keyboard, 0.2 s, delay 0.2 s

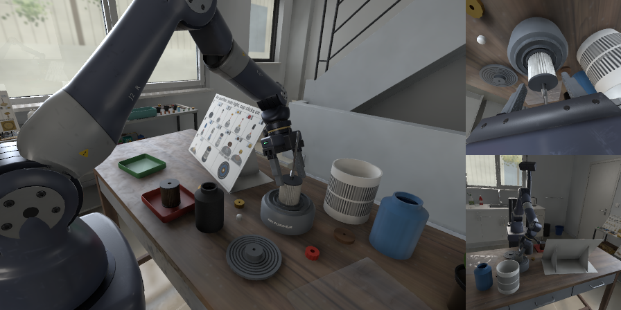R 166 305 554, 26 88 -40, 83 1 55, 74. Base. Camera 438, 1 40 92, 100 -3 0

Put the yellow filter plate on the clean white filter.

> a28 r14 w2 q2 x31
